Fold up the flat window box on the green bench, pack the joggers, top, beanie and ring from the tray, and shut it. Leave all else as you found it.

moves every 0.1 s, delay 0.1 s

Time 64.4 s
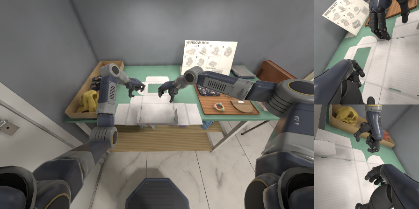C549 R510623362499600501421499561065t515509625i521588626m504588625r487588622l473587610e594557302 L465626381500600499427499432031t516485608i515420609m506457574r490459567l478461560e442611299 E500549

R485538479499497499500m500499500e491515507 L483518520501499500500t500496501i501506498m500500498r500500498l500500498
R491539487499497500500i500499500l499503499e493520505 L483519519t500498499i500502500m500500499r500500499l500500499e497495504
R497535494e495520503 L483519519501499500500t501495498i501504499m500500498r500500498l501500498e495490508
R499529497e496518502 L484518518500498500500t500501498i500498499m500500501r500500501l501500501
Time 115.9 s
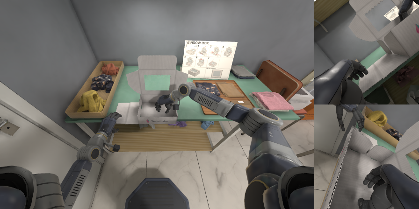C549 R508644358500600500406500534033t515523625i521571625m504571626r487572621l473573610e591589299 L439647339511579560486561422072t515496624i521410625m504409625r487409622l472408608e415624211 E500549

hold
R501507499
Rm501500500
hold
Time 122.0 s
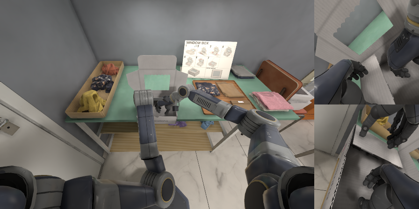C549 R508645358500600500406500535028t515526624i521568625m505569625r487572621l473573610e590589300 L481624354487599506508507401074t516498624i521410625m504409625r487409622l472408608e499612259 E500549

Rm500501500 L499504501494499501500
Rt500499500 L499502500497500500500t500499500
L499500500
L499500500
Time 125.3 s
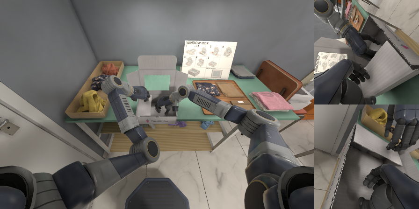C549 R508645358500600500406500535029t515526624i521569625m504570625r487572621l473573610e590589300 L473623366491586551401495491042t515482624i521426626m504425625r488424622l472422609e485611285 E500549

Rt500499500 L498501502506513498500
L498501501505510499500
Rt500499500i500502500 L499501501503506499500
L500500500501503499500i500499499
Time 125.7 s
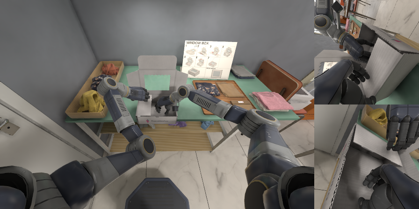C549 R508645358500600500406500535030t515525624i521568625m504570625r487572621l473573610e590589300 L473624367502581559400497508042t515482624i521425626m504425625r488424622l472422609e482612286 E500549

hold
hold
hold
L499508499503501499500t500496500i501503501m500505500r500505500l500505500
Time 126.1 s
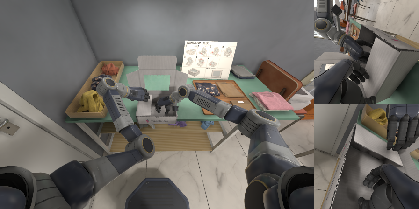C549 R508645358500600500406500535030t515525624i521569625m504570625r487572621l473573610e590589300 L473624367504581559401498510042t515482624i521425624m504425625r488424622l472422609e482612286 E500549

L499516497505502498500
L498521496505502497500t500496500i500504500m500505500r500505500l500505500e499511488
L498522497504502497500t500496500i500505500m500505500r500505500l500505500
L498521498502502497500t500502500m500505500r500505500l500505500
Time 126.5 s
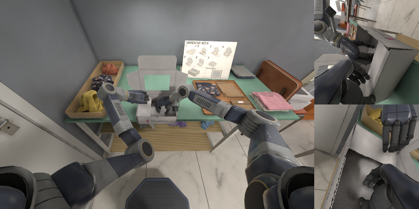C549 R508645358500600500406500535030t515525624i521569625m504570625r487572621l473573610e590589300 L473629366509577564401501512034t515478624i520428625m504430625r488430622l472427609e481616282 E500549

L497519499501502498500i501498500m500505500r500505500l500505500
L497517500t500503500m500505500r500505500l500505500
L497516500500501499500m500505500r500505500l500505500
L498510500t501493499i500503499m500501499r500501500l500501500
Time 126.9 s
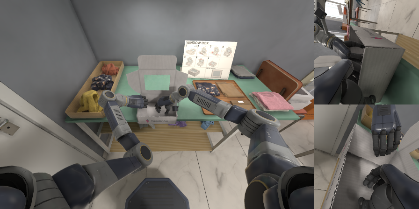C549 R508645358500600500406500535030t515525624i521569625m504570625r487572621l473573610e590589300 L473637366512575565401503515034t515480624i521427625m504436625r488436622l472434609e479619280 E500549

L498504500t502478495i499511498m500504498
L498500500500500499500t503466489i499518496m500508497
L498500499t503469487i499517495m501509496
L500499499t503476490i500514496m501510496r500502500l500502500
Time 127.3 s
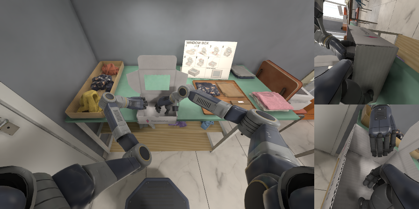C549 R508645358500600500406500535030t515525624i521568625m504570625r487572621l473573610e590589300 L472639366513575564401504515013t516465622i520436624m504439624r488437622l472434609e478619280 E500549

R501505498 L500500499500501500500t503474488i500516495m501512496r500504500l500504500
R502495499 L500500499
R503481500 L499500499t504472487i499518494m500513495r500504500l500504500
R505464502502500500500t500498500 Lm500513495r500504500l500504500
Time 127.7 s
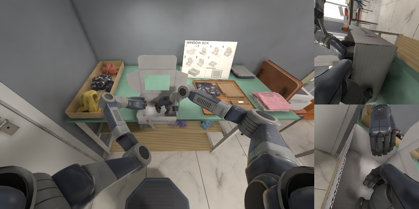C549 R509643358501600499406501534031t515524624i521570625m504570625r487572621l473573610e591588299 L472639366514575564401505516009t516464622i521438624m505441624r488440622l472438609e478619280 E500549

R508455502504498500500e510477502 L499500499
R512459503509494498500 L499500499t503477489i500513496m500512496r500503500l501503500
R516467504512490497500 L498500499500500499500
R518474504514488497500 Lt503475488i500515495m501513495r500503500l500503500
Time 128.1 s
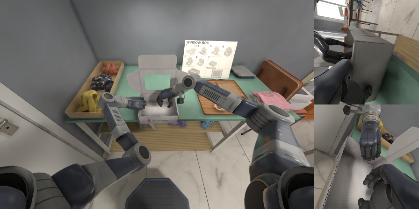C549 R513626360502600509404499529033t515523624i521570625m504570625r487572621l473573610e596579299 L471639366514576564401505516000t516459621i520443623m503444625r487444622l472443609e478619280 E500549

R517479504515489497500 L498501500t503474487i500516494m502514494r500504499l500503500
R515487503515490498500 Lt503473486r501506497l500503500
R513496502516490499500
R511503501516490499500e513511483
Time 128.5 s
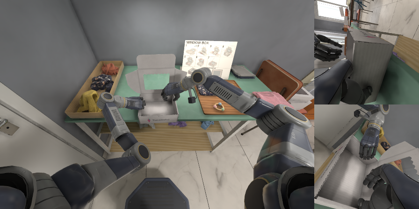C549 R520618362502595532401498512033t515523624i521570625m504570625r487572621l473573610e602580293 L471639366515575564401505516000t516459621i520443624m503446625r488446622l472446609e477619280 E500549

R510505500516491500500e512513482
R510505501516491501500
R510507501516491501500 Lt503472486m502514493r500503499
R509513501515492500500
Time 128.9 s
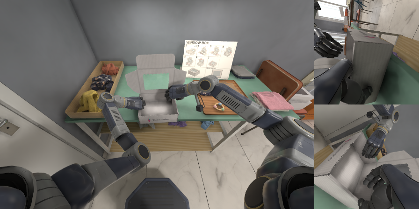C549 R525620364496584554400497497033t515523624i521570625m504570625r487572621l473573610e607588284 L471639366515575564401505516000t516459621i520444624m503446625r488447621l472446609e477619281 E500549

R508521500512493500500
R504530500507496500500
R501535500e494519491
R499532499e494513495
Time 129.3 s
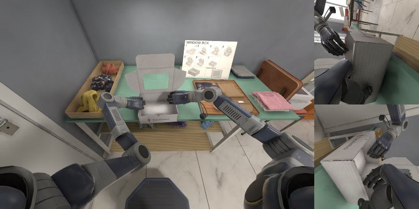C549 R527631365491575565401497489033t515523624i521570625m504570625r487572621l473573610e606598277 L471639366515576564401505516000t516459622i520444624m501446625r487447622l472446609e477619281 E500549

R499525499 Lt502472485i500516493m504515492r501504499
R499514499
hold
hold
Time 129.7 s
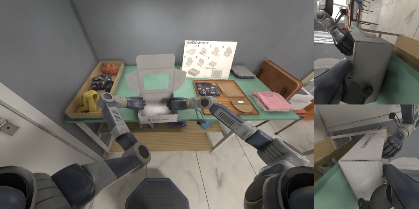C549 R528640365491575565401497489033t515523624i521570625m504570625r487572621l473573610e604602276 L471639366515575564401505516000t517460622i523444624m507446625r488447622l472446609e477619280 E500549

hold
R499499499
hold
R499499499
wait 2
Rt500504500i500496500m500496500r500495500l500496500 Lt499477490i497512495m497513494
L499503498500500501500t498481492i497510496m497512494
R499500499t500504500i500496500r500495500l500495500 L499504498500499502500t498484494i498509497r500503499
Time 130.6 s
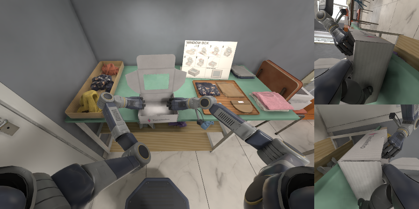C549 R527640365491575565401497489029t515525624i521568625m505568625r487569621l472571610e604602276 L471639366515575564401505516000t517460622i522444624m505446626r488447622l472446609e477619280 E500549

R499500499500501499500t500504500i500496500m499496500r500495500l500495500 Lt498486495i499508497m501511494
R499501499i500496500r500495500l500494500 L499504499500499501500t499488495i499507497
Rt500503500i500496500m500496500r500495500l500494500 L499504499500499501500t499488496i499506498
R499501499500500499500t500504500i500496500m500496500r500495500l500494500 L498504499499498501500t498489496m500510495
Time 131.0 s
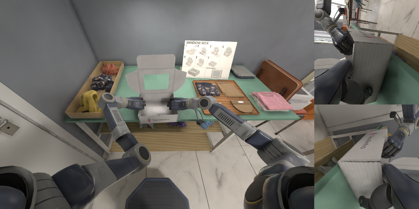C549 R527640365492575565401498490019t515529624i521563625m504563625r487562621l472564610e604601276 L471639366512575565401503515001t516461622i520444624m505446626r487447622l472446609e477619279 E500549

Ri500496500r500495500l500494500 L498505499499498501500t498490496i500505498
R498500500500501499500t500504500i500496500m500496500r500495500l500494500 L499505499500499501500t499489496r500502499
Rt500504500i500496500m500496500r500495500l500494500 L499505499500499502500t499490497
Rt500504500i500495500m500496500r500495500
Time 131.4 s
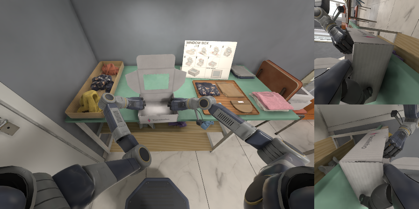C549 R527640365493576565400499491010t515533624i521558625m504559625r487556622l472556610e604601277 L471639366510575566401502513001t515461623i520444624m504446626r487447622l472446609e478620278 E500549

R499501499t500499500i500495500m500496500r500496500 L498506500499499501500i500504499
R499503499i500495500m500496501r500497500 L498508500
R499505499i500498500m500496501r500500499 L498510499
R500507500t500504499i500498499m500501500r500499499l500498500 L498513499e501501498
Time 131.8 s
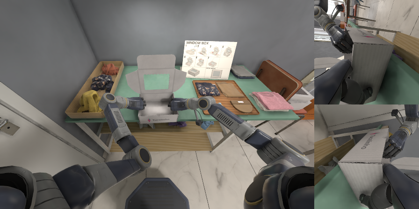C549 R527641365493575565400499491006t515533624i521553626m504554626r487552622l472553610e604602277 L471640366509575566401500513001t514461623i520444624m504446626r487447622l472446609e478620278 E500549

R500507500t501511498i500495498m500500499 L498515500
R500508500500500499500t502516495i500492497m500498498 L498516500t503488496i500505498m500506498r501503499
R500510501t502517494i499491496r501498499 L497517500
R500510501t502518494i499490496m501496498l501498499 L497518500500500501500
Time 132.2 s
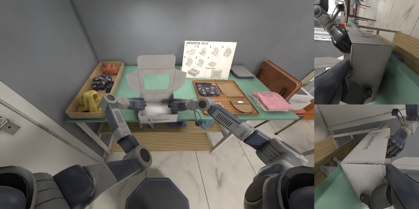C549 R527642366494576565400500491002t514535624i521552625m504553625r487552621l472552610e604602278 L471641367508575565401501512002t513462623i520444624m504447626r487448622l472446609e478620279 E500549

R500511501i499491497 L497518501
Rr500499500
R500510501m500497499
R500507501 L497513501
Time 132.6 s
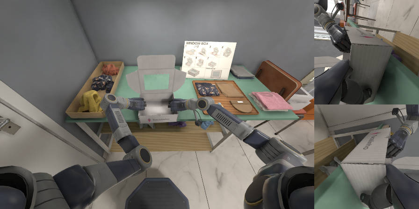C549 R527642366494576564400500492002t514535624i521552626m505552624r488552621l472551609e604602279 L471641367507576565401500511002t513462623i520445624m504447626r487448622l472446609e478620280 E500549

R500504501 L497510500
R500501501 L497507501
R500499501 L497505500
R500498501 L497504500
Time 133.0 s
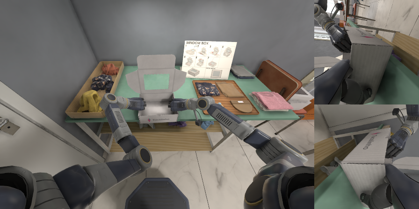C549 R527642365494576564400500491002t514536624i521552626m504552625r487552621l472551609e604601278 L471641366507576564401500511002t513462623i520444624m504447626r488448622l472446609e478620279 E500549

hold
hold
hold
R500497497501503500500t503524490i499486494m500495497r501497499e504497498 L498500503501503500500t504480492i500508497m501508496r500504498
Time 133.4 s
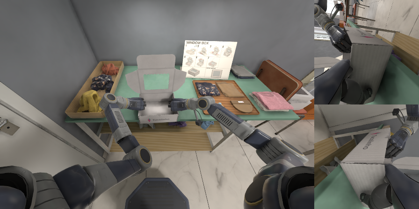C549 R527642365494576565400500491002t515536624i521552626m504553625r487552622l472551609e604601277 L471640366507576564401500511002t513462623i521444624m504447626r488448622l472446609e478620278 E500549

R500494495501505500500t503527489i499485493m500494497e505496496 L498495505501506500500t504478490i500510496m501509495
R500495496501504501500t503528488i499484493m500493497e503498496 L498495504t504476490i499512496m501510495r501504498l500502500
Li499512495m501511495r501504498
Rr500497498 L498499499
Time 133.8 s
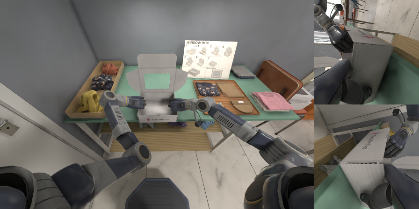C549 R527640363498576565400500496001t515536624i522552626m504552625r488552622l472551609e606600275 L471639367511576564401499517001t514461623i520444624m504447626r487448622l472448610e478618280 E500549

Rm501493496 Li500512495
R500499499
B506498500
L498500499 B517495500
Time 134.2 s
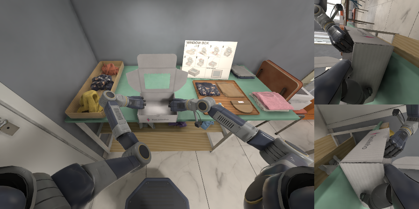C549 R527640363497576565400500496001t515536624i523552626m504552625r488552621l472551609e606600276 L471639367511576565401500517001t514461623i522444624m505447626r487448622l472448610e478618281 E500549

B529492500
B539490500
B546488500
B551486500
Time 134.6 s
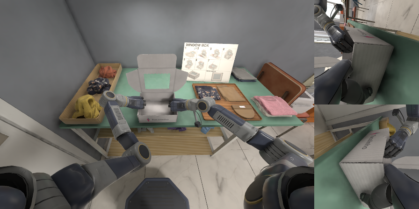C549 R527640363497576565400500496001t515536624i523552626m504552625r488552621l472551609e606600276 L471639367511576564401500517001t514461623i522444624m505447626r487448622l472448610e478618281 E500549

B552486500
Ri497483492r500498499l499498499 B550487500
Lt502477490m500511494 B545488500
B537490500
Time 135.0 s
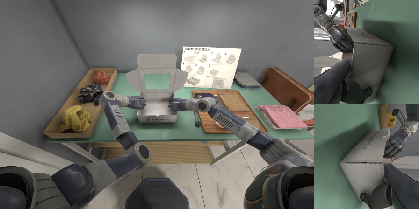C549 R527641363497576565400500496001t514536624i519552626m504552625r487552621l471551609e605600275 L471639367511576564401500517001t514461623i522444624m505447626r487448622l472448609e477618280 E500549

B527492500
B516495500
hold
hold
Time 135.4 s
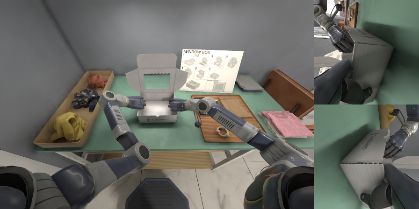C549 R527641362497576565400500496001t514536624i518552625m504552625r487552621l471551609e605600274 L471639366511576564401499517001t514461623i522444624m505447626r487448622l472448609e477618279 E500549

hold
hold
Rt503528488i501484493l501498500
hold
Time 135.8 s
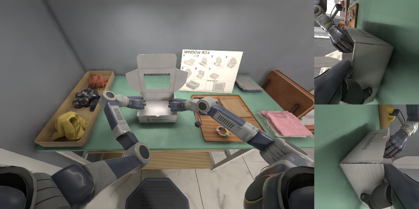C549 R527640363497576565400500496001t514536624i521552626m504552625r487552621l471551609e606600276 L471639367511576564401500517001t514461623i522444624m505447626r487448622l472448609e478618280 E500549

hold
hold
Rt499529487i492484492l499498499
hold
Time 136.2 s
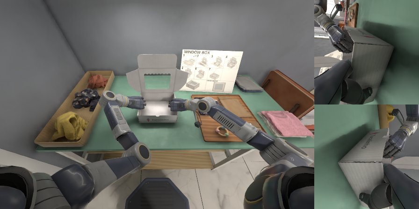C549 R527640363497576565400500496001t516536624i526551626m504551624r487552621l473551610e606600275 L471639367511576564401500517001t514461623i522444624m505447626r487448622l472448610e478618281 E500549

R499501499 L500501499500500500500i498513494
R499504499 L500503499
R499505499 L499504499
Ri495483491l501498500
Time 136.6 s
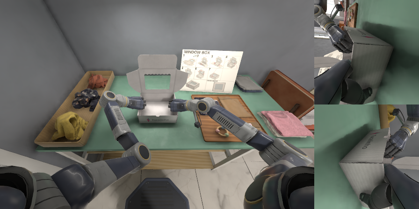C549 R527642363497576565400500496001t516536624i525551626m504552624r487552621l472551609e605601275 L471640367511576564401499517001t514461623i520445624m505447626r487448622l472448610e477619280 E500549

L499501499
hold
Ri499484493l503497499
Rt500518494i500490496m501496498r500499500l502498499 Lt501486495i500507498m500507497r501502499
Rt500503499i500498499m500499499r500499500l500499500 Lt500498499i500501499m500501499r500501500
